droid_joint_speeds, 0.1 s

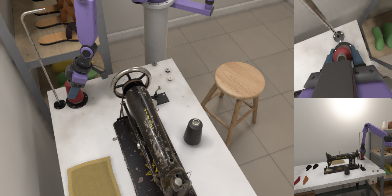R joints 8 -2 53 116 -112 22 159, 513 -133 63, 27 -38 -88, -82 -58 0, 49. Camera 993 421 851, -56 -27 -78, -42 91 -1

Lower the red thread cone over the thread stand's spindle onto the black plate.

[0.00, 0.00, 0.00, 0.00, 0.00, 0.00, 0.00, 0.15]
